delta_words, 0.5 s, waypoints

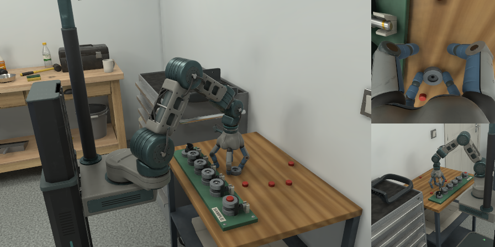R 162 695 1187, -1 100 0, 98 1 -19, 76, tips 0 -52 158, 52 0 157, 0 43 158, -44 0 158. Base. Camera 714, -1 39 92, 100 3 0

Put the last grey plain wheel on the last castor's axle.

R left 10 up 36 away 4 ccw 2 close 15t500499500i500500500m500489497r511500497 B500500500
